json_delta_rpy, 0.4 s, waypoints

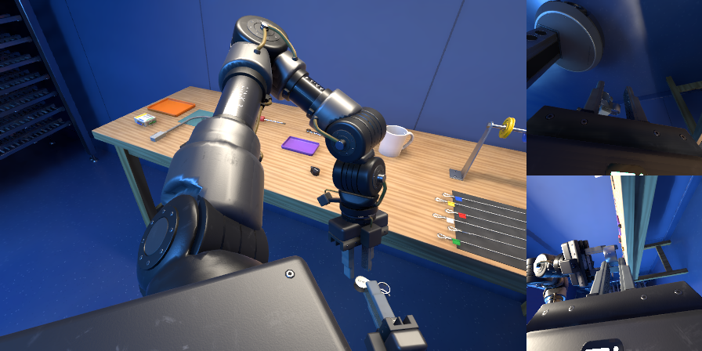R 360 283 49, 21 98 -1, 2 -1 -100, 17. L 363 335 53, 1 -33 -94, 99 11 -2, 35. Camera 75 86 541, 24 76 -60, 95 -30 0

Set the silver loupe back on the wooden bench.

{"right": {"position": {"x": 1.1, "y": -1.6, "z": 0.1}, "rotation": {"roll": 0.1, "pitch": 0.1, "yaw": -0.1}, "grip": 0.00}, "left": {"position": {"x": -16.8, "y": -24.1, "z": 3.0}, "rotation": {"roll": 25.7, "pitch": 5.1, "yaw": 21.7}}}
